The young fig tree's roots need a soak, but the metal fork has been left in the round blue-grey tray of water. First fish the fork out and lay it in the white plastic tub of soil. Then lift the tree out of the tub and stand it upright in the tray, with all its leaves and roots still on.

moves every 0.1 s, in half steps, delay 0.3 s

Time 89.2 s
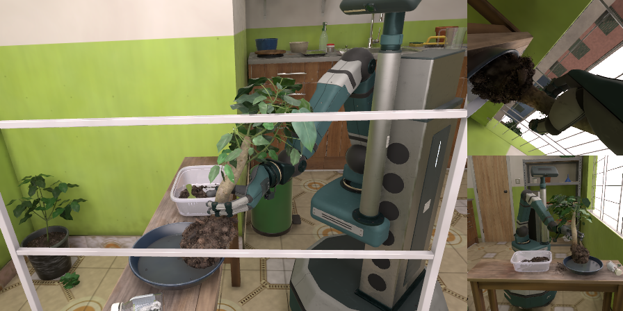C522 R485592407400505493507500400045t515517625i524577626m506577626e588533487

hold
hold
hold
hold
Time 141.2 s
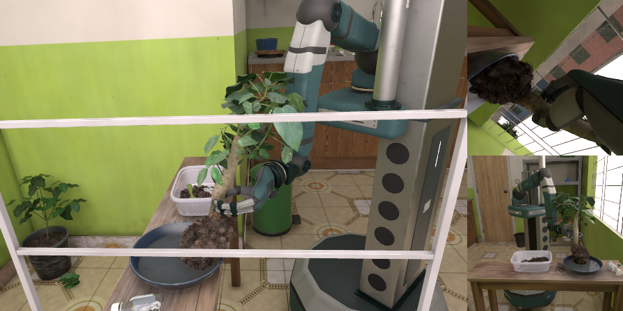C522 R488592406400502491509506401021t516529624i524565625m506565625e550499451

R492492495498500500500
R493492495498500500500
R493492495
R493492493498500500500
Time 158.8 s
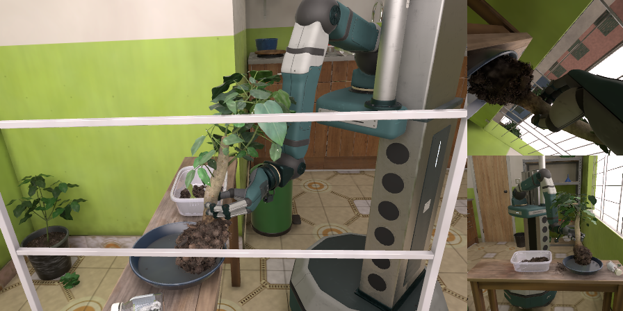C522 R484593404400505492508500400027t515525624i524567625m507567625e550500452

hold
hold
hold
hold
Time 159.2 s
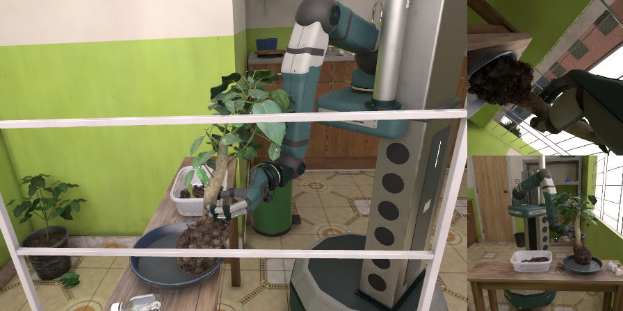C522 R484593404400505492508500400037t515521624i524573625m507573625e550500451

hold
hold
hold
hold
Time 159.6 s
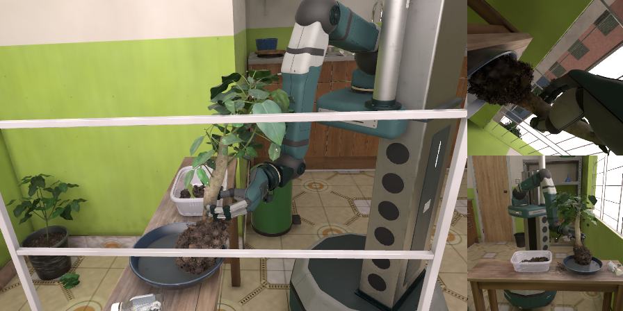C522 R484593404400505492508500400037t515521624i524573625m507573625e550500451

hold
hold
hold
hold
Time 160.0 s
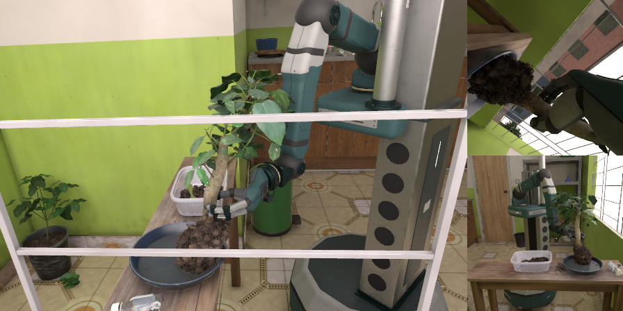C522 R484593404400505492508500400037t515521624i524573625m507573625e550500451

hold
hold
hold
hold
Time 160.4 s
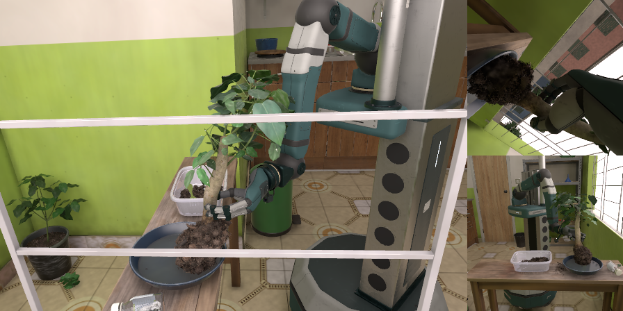C522 R484593404400505492508500400037t515521624i524573625m507573625e550500451

hold
hold
hold
hold
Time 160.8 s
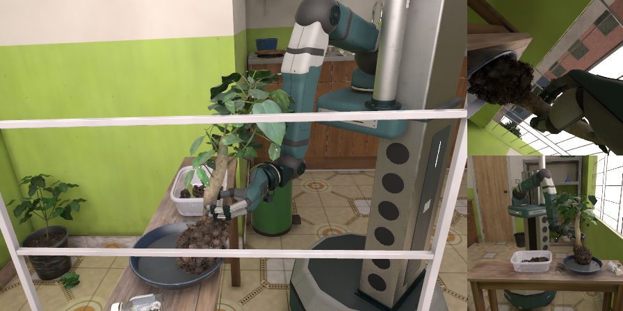C522 R484593404400505492508500400037t515521624i524573625m507573625e550500451

hold
hold
hold
hold
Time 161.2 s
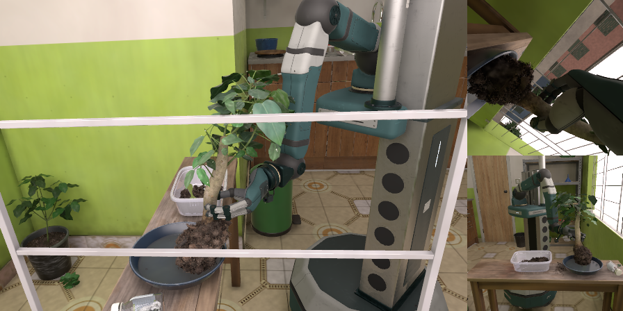C522 R484593404400505492508500400037t515521624i524573625m507573625e550500451

hold
hold
hold
hold
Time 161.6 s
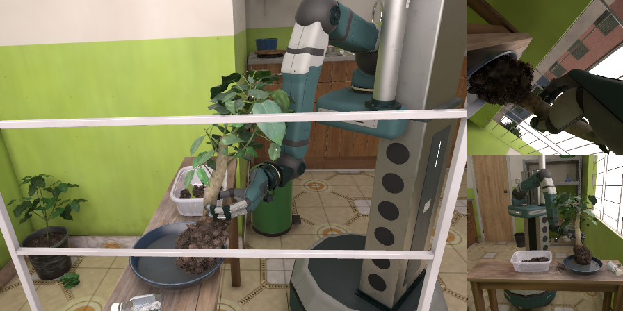C522 R484593404400505492508500400037t515521624i524573625m507573625e550500451

hold
hold
hold
hold
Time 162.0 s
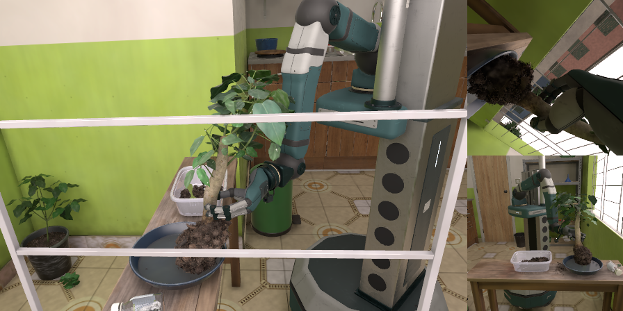C522 R484593404400505492508500400037t515521624i524573625m507573625e550500451

hold
hold
hold
hold
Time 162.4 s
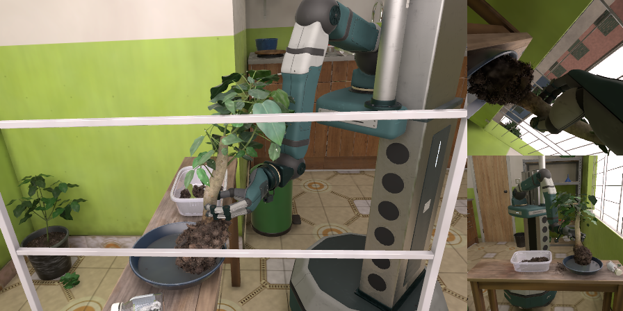C522 R484593404400505492508500400037t515521624i524573625m507573625e550500451

hold
hold
hold
hold
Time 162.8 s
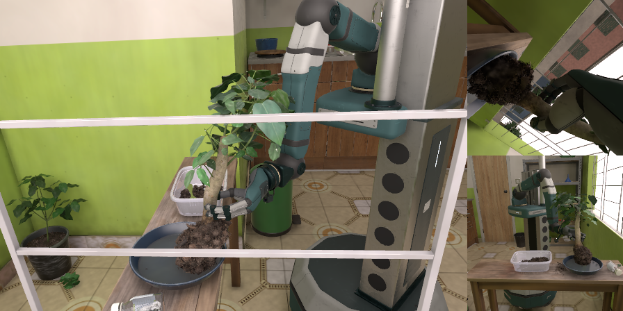C522 R484593404400505492508500400037t515521624i524573625m507573625e550500451

hold
hold
hold
hold
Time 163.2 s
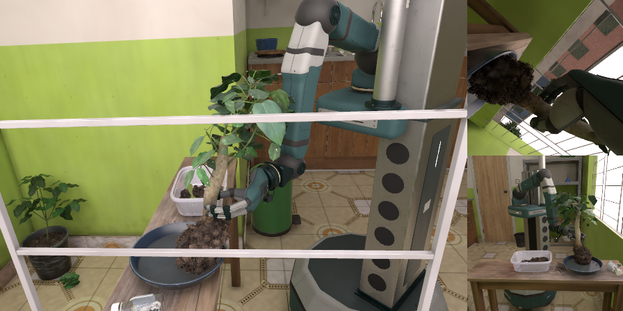C522 R484593404400505492508500400037t515521624i524573625m507573625e550500451

hold
hold
hold
hold
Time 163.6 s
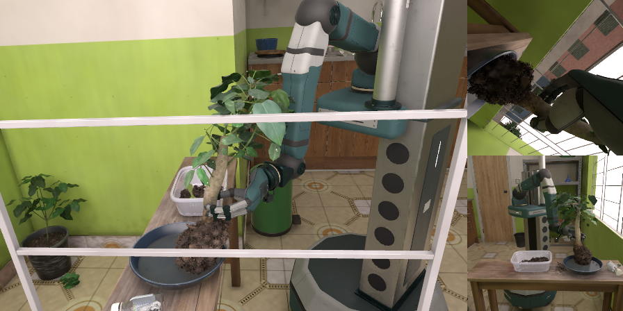C522 R484593404400505492508500400037t515521624i524573625m507573625e550500451

hold
hold
hold
hold
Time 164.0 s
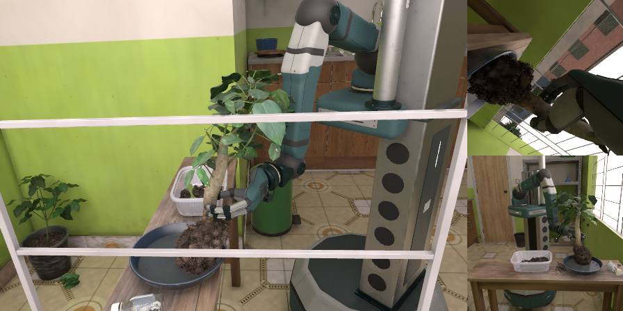C522 R484593404400505492508500400037t515521624i524573625m507573625e550500451

hold
hold
hold
hold
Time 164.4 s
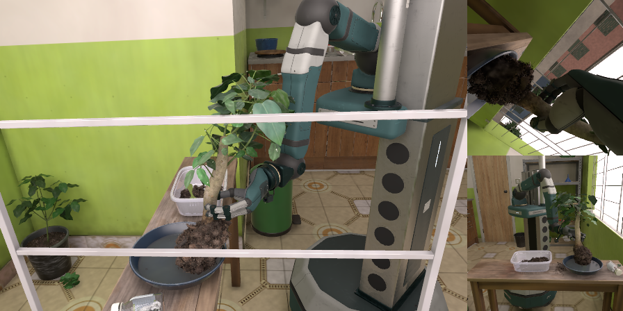C522 R484593404400505492508500400037t515521624i524573625m507573625e550500451

hold
hold
hold
hold
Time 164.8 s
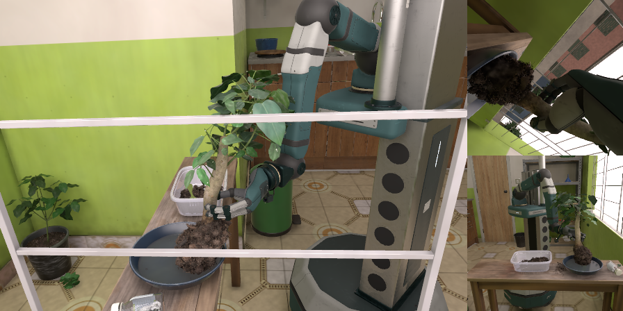C522 R484593404400505492508500400037t515521624i524573625m507573625e550500451

hold
hold
hold
hold
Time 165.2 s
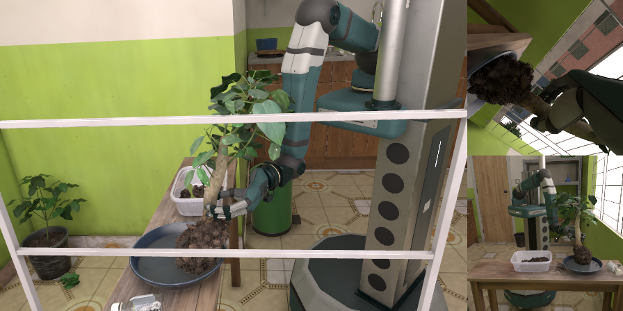C522 R484593404400505492508500400037t515521624i524573625m507573625e550500451

hold
hold
hold
hold
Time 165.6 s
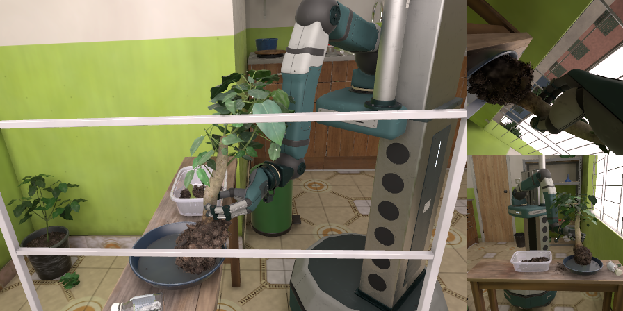C522 R484593404400505492508500400037t515521624i524573625m507573625e550500451

hold
hold
hold
hold
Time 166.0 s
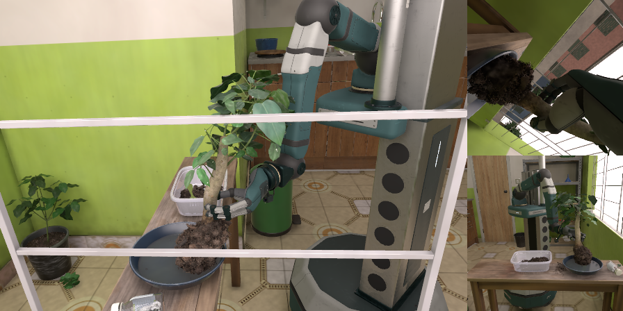C522 R484593404400505492508500400037t515521624i524573625m507573625e550500451

hold
hold
hold
hold
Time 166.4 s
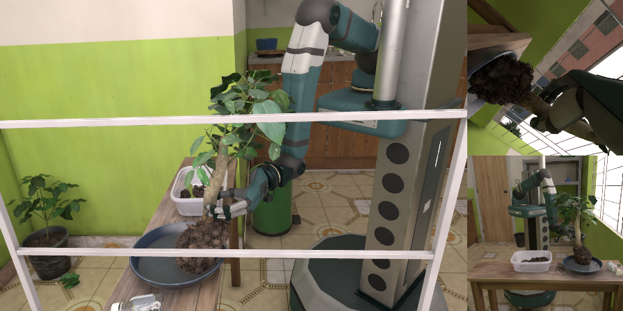C522 R484593404400505492508500400037t515521624i524573625m507573625e550500451

hold
hold
R512500503t500495500i500505500m500505500
R527500506500498500500
